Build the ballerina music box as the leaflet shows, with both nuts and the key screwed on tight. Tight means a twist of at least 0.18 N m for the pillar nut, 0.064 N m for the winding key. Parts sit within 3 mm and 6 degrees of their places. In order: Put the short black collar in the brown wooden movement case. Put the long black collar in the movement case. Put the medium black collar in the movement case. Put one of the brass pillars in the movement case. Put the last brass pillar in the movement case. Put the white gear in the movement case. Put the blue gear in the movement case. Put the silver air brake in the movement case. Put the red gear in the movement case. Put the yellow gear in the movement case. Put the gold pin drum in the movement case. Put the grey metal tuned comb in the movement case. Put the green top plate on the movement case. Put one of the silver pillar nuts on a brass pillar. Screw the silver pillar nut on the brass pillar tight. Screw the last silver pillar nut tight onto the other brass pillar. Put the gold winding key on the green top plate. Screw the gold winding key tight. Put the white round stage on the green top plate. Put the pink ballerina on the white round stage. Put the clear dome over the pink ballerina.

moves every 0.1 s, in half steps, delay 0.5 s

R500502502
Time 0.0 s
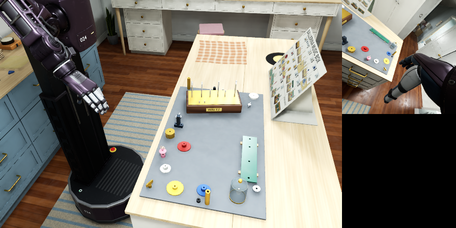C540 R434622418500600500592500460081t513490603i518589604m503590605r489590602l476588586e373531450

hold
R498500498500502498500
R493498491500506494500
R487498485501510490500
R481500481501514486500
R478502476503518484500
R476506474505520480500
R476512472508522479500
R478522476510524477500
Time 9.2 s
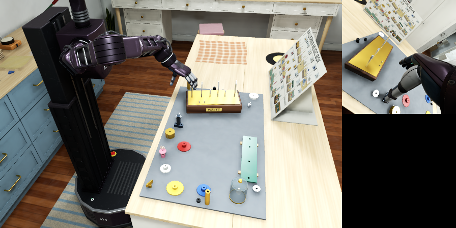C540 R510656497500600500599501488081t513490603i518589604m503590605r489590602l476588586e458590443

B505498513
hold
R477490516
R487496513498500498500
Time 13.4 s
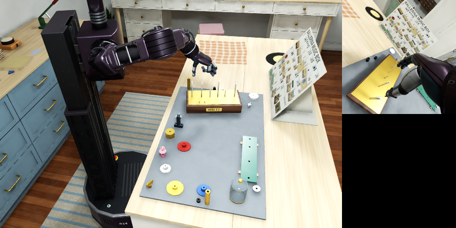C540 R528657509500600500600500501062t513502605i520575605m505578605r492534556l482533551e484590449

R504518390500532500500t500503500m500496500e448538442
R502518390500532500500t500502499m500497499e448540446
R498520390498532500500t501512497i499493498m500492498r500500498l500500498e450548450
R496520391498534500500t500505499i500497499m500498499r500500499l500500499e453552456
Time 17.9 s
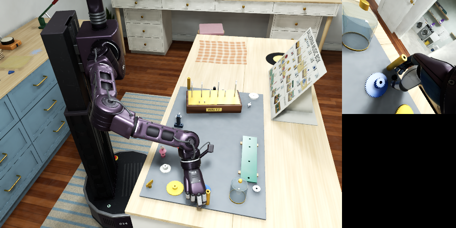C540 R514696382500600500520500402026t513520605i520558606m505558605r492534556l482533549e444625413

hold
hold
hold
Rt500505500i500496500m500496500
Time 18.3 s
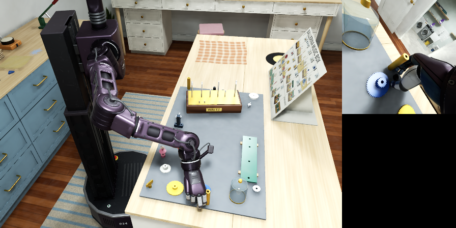C540 R514696382500600500520500402026t513520605i520558606m505559605r492534556l482533549e444625413

Rt500506500i500494500m500495500
Rt500506500i500494500m500494500
Rt500505500i500494500m500494500
Rt500505500i500494500m500494500
Rt500505500i500494500m500494500
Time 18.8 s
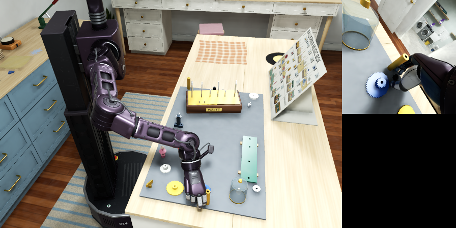C540 R514696382500600500520500402024t513521605i520557606m505558606r492534556l482533549e444625413

Rt500501500i500493500
Rt500505498i499497498m500498498
R494502506t501511496i499496497m500496497r500500498l501500499
Rt502517494i498495497m500495497l501500498
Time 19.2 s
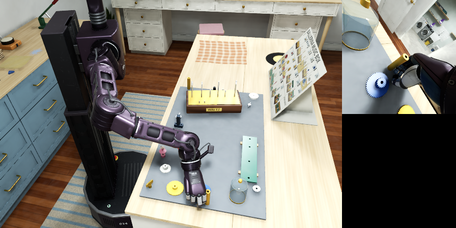C540 R514696382500600500520500402010t513528605i520550606m505550606r492534556l482533549e444625413

R494502504r500500497
R496502504t501514495m499494497l500500498
R496504504i499493497r500500498l500500498
Rr500500498
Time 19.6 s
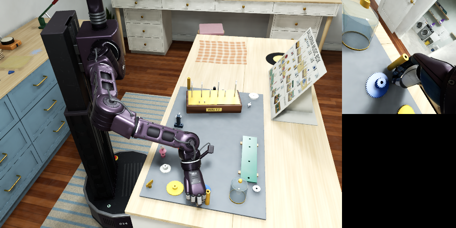C540 R514696382500600500520500402007t513529605i520547605m505548605r492534555l482533549e444625413

R494502504r500500498l500501498
hold
Rr500500498l500501498
hold
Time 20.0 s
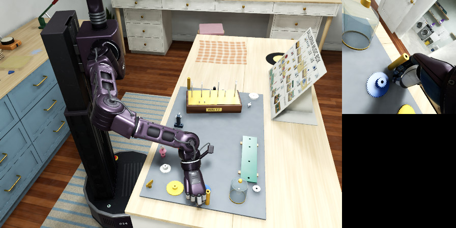C540 R514697382500600500520500402005t513530604i520548605m505548605r492534552l482533547e444625413

hold
R496480504r500501498l500501499
R496458504
R496430504
R497410508
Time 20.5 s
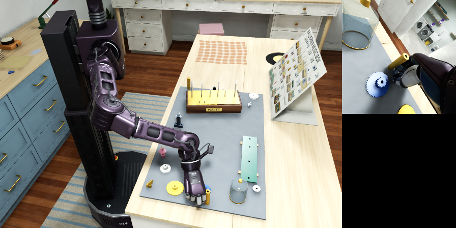C540 R514697382500600500520500402005t513530604i520547605m505548605r492534549l482534544e444625413

R503404518500498500500r500501500
R512412531500496500500
R524438548500492500500
R532468561500490502500
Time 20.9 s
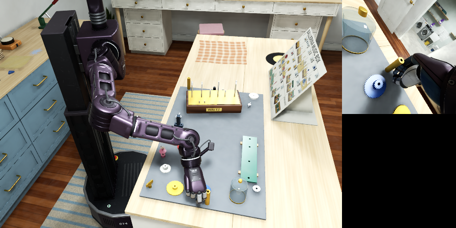C540 R514689382500600500520500402005t513531604i521547605m505548605r492534548l482535543e441625413

R535484569500490502500
R536486581500492502500e561444521
R537484591500490502500e566438525
R539482597500488502500e566448529
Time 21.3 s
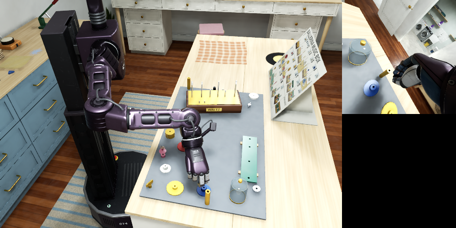C540 R517671387501600500523500403005t513531604i521547605m505548605r492535548l482535543e440623413

R539486601500486502500e568458533
R536486603500486500500e565456537
R532486605500488500500e565460541
R530486607502486500500e563462545
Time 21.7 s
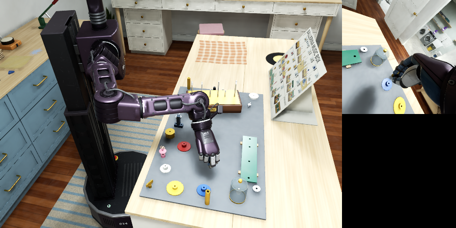C540 R527668403500600500531500405005t513531604i521547605m505548605r492535548l482535543e449615415

R526486608502486500500e561464549
R524484610502486500500e558464552
R520486610502488500500e556466556
R518486610502488500500e552472556
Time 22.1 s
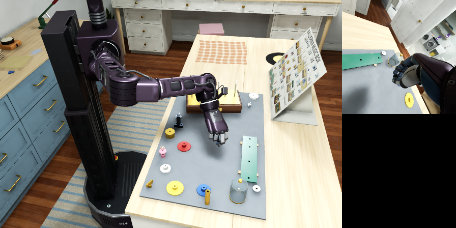C540 R535664424500600499540499408005t513531604i521547605m505548605r492535548l482535543e461606422

R514486609500486500500e550474560
R512486609500486500500e545472566
R508486609502488498500e541466573
R506486611502488498500e537472573
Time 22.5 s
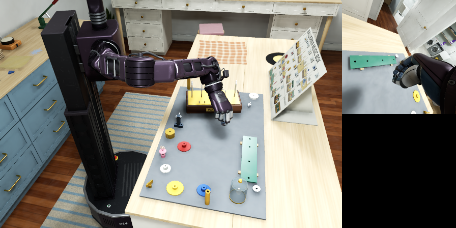C540 R541661446500600500548500412005t513531604i521547605m505548605r492535548l482535543e473597432

R504486611500488500500e534474577
R502488610500488500500e530478578
R498488610500488500500i498492497r499501499e525486574
R496488610502488500500e518486576
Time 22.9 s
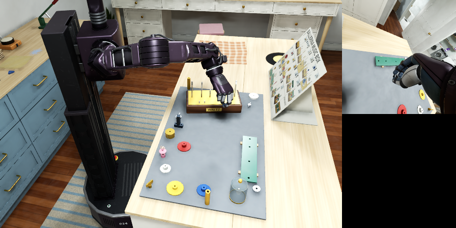C540 R544658468500600500556500417005t513531604i521547605m505548605r492535548l482535543e482589447

R494492608502490500500e516488577
R493506594500490500500e517502565
R493524572500492500500e521518544
R495534538e519526519
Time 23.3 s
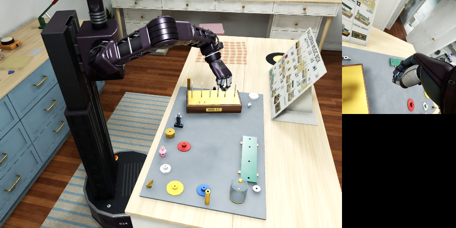C540 R545656491500600499563499422005t513531604i521547605m505548605r492536547l482535543e488583464

R497534512e514524501
R498522502
hold
hold
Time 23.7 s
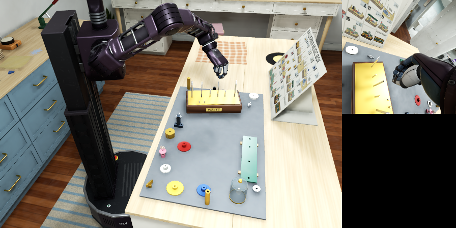C540 R545657510500600499568500427005t513531604i520547605m505548605r491536547l482535543e491582480

hold
R496502502
hold
hold
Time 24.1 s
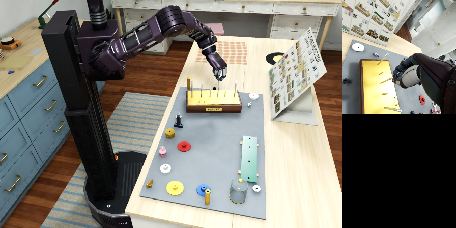C540 R545661511500600500568500427005t513531604i520547605m505548605r491536547l482535543e492584482

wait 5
R498504504
R498506504
R498510504
R498512504
R496514502
R496514502
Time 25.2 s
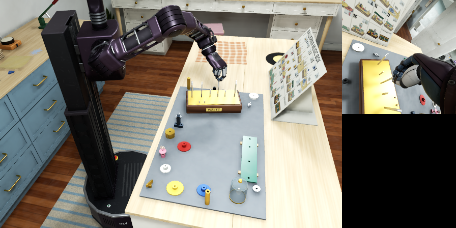C540 R545661511500600500568500427005t513531604i520547605m505548605r491536547l482535543e493584482

R496510502
R498506504
hold
hold
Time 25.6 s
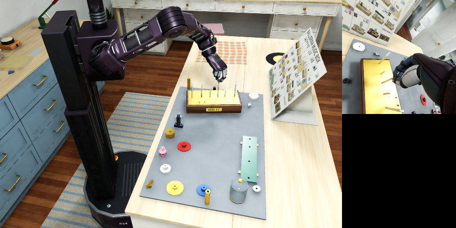C540 R545664512500600500568500427005t513531604i520547605m505548605r491536547l482535543e493585482

R496516502
R496534502
R496546502
R496550504
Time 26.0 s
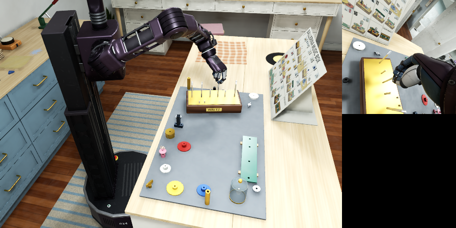C540 R545665512500600500568500427005t513531604i520547605m505548605r491536547l482535543e494586483

R496552504e521548484
R496550502
R496542502
R496532502
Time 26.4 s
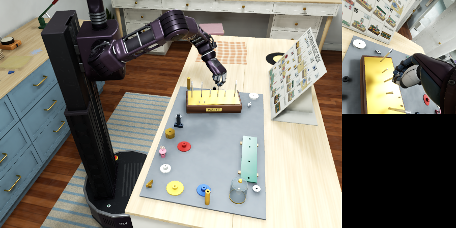C540 R545670512500600500568500427005t513531604i520547605m505548605r491536547l482535543e496589483

R496518504
hold
hold
hold
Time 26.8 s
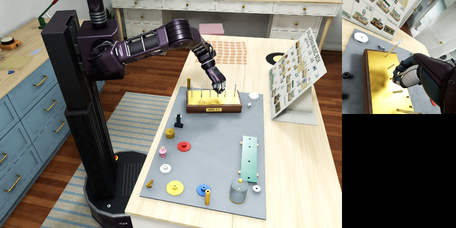C540 R545680511500600500568500427005t513531604i520547605m505549605r491536547l482535543e499597483

Rt501506498i499496499m500497499
Rt500499500i500499500m500499500
Rt500498500i500502500m500502500
R498500502t500496500i500504500m500504500
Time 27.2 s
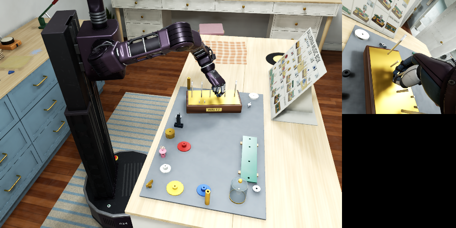C540 R545683512500600500568500427005t513531604i521547605m505549605r491536547l482535543e500599483

Rt500491500i500510500m500509500r500500501l500500501
Rt500492500i499509500m500508500r501497503l501498504
Rt500495500m500505500r500499504l500499503
Ri499501500m501501500r500499503l500498504
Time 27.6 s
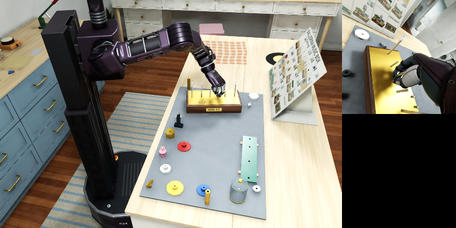C540 R545683512500600500568500427008t513529604i521549606m505550606r491536547l482535543e500598483

Rr500501504l500499503
hold
hold
Rr500500502l501500501
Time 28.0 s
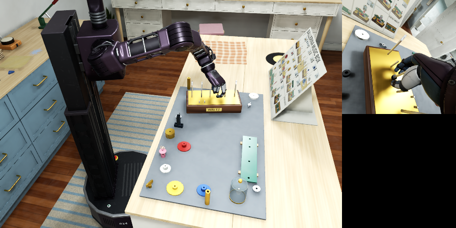C540 R545682512500600500568500427025t513521604i520558606m505558605r492534550l482534546e500598483

R496490502
R496472502
R496446504r500499501l500500501
R496422504
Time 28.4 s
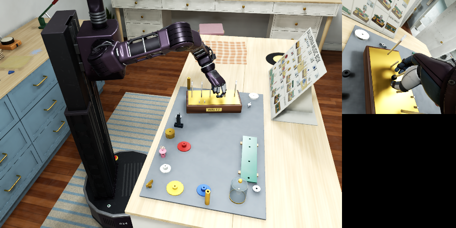C540 R545682512500600500568500427025t513521604i520558606m506558605r492535554l482533549e500599483

R497420510500494500500e479460480
R497438520500486500500e483468487
R498466528500478500500e491484491
R498492530500470500500
R498510532500464500500
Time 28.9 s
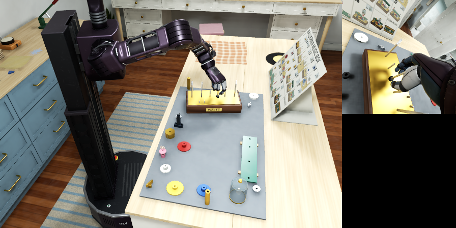C540 R545674512500600500568500427025t513521604i520558606m506558605r492534555l482533550e497592481

R497520534500462500500
R497524536500464500500
R495528536500464500500
R495530538500462500500e513536481
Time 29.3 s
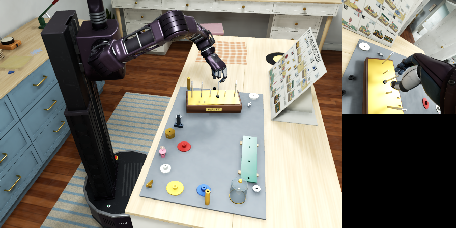C540 R545663515500600500576500435025t513521604i520558606m506558605r492534556l482533550e494587481

R497534538500462500500e518548475
R497538538500464500500e520558475
R497540538502464500500e515550481
R497542538502464498500e511540487
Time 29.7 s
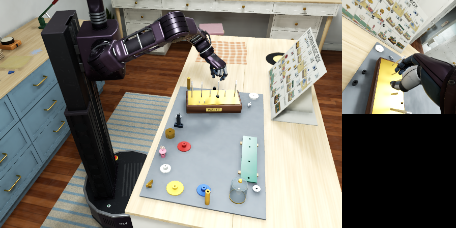C540 R545667522500600500591500458025t513521604i520558606m506558605r492534556l482533550e496590481

R497542538500464498500
R495540536500466500500
R496538532500468500500
R496530526502474500500
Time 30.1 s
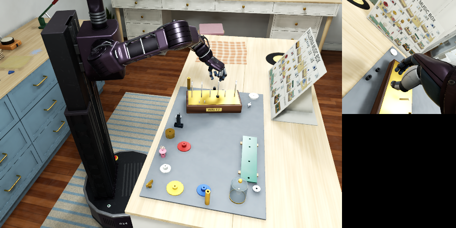C540 R545674530500600500599500484025t513521604i520558606m506558605r492534556l482533550e499599479

R497520518502482500500
R497512512500490500500
hold
hold
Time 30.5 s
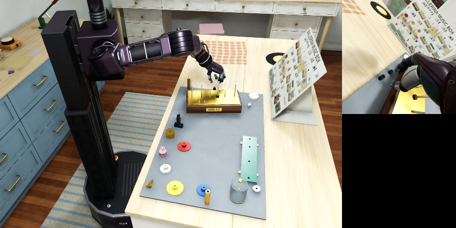C540 R545682537500600500600500509025t513521604i520558606m506558605r492534556l482533550e501606481

R496502502
hold
hold
hold
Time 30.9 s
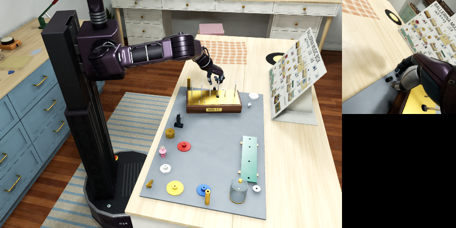C540 R545686540500600500598500521025t513521604i520558606m506558605r492534556l482533550e502608481

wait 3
R496518502
R496536502e505542482
R496542502e505548482
R498536500
R496520502
R496508504
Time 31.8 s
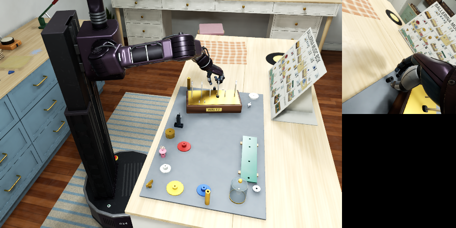C540 R545686540500600500598500521025t513521604i520558606m506558605r492534556l482533550e502609481

hold
hold
hold
Rt500504500i500494500m500495500
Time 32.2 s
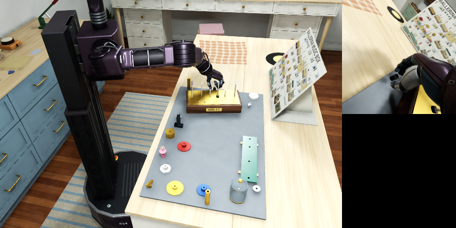C540 R545694540500600500598500520025t513521604i520558606m506558605r492534556l482533550e503616480

hold
Rt500504500i500494500m500494500
Rt500504500i500494500m500494500
Ri500494500m500494500
Rt500504500i500493499m500494499
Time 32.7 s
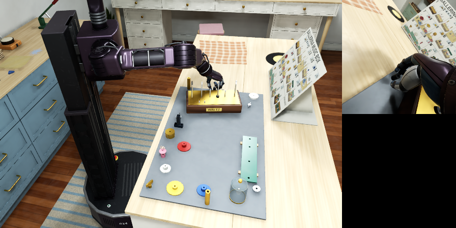C540 R545694540500600500598500521023t513521604i520556606m506557605r492534556l482533550e503616481

Rt500499500i500493499m500494499
Rt500504499i500498499m500498499
Rt501511497i499497499m499497498r500500498l500500498
Rt502518494i498496498m499495497
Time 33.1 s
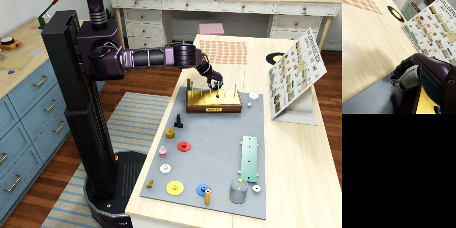C540 R545694540500600500598500521011t513526604i520549606m506549606r492534556l482533550e503616481

Ri498494498r500500497l501500498
Ri498492497m500492496l501501498
Rt501513496r500500498
Ri498491496r500500498l500500498
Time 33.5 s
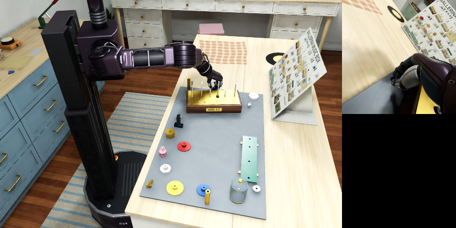C540 R545694540500600500598500521008t512526604i520545605m506547605r492534555l482533550e503616481

Rt501511497i499492497m499493497r500500498l500500498
R496498502t502510497i499495498m499494497r500500498
R496484502m499494498r500500498l500500498
R494464498r500500498
